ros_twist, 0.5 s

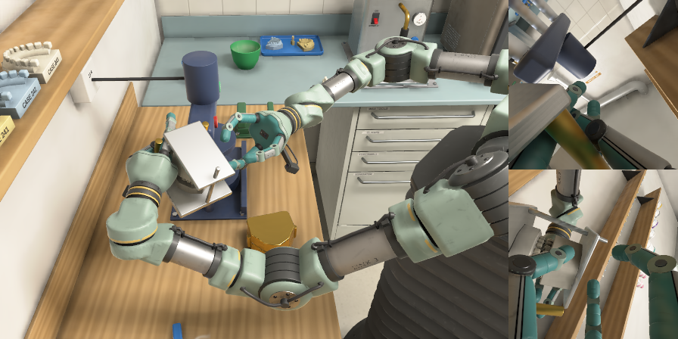R 445 355 1187, -10 99 11, -30 -14 95, 52, tips 0 -34 147, 30 17 147, -29 17 147. L 605 403 1191, 61 -76 21, 74 65 19, 33, tips 0 -34 130, 13 -12 155, -20 -11 155. Camera -3 766 1677, 52 -54 -66, -72 -69 -1

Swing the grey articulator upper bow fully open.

right_twist: {linear: {x: -0.002, y: 0.034, z: 0.002}, angular: {x: 0.00, y: 0.00, z: 0.01}}
right_gripper: {position: 0.052}
right_thumb: {thumb_x: 0.000, thumb_y: 0.000, thumb_z: 0.000}
right_index: {index_x: 0.000, index_y: 0.000, index_z: 0.000}
right_middle: {middle_x: 0.000, middle_y: 0.000, middle_z: 0.000}
left_twist: {linear: {x: 0.000, y: 0.000, z: 0.000}, angular: {x: 0.00, y: 0.00, z: 0.00}}
left_gripper: {position: 0.034}
left_thumb: {thumb_x: 0.000, thumb_y: 0.000, thumb_z: 0.000}
left_index: {index_x: -0.002, index_y: -0.001, index_z: -0.001}
left_middle: {middle_x: 0.007, middle_y: 0.003, middle_z: 0.000}
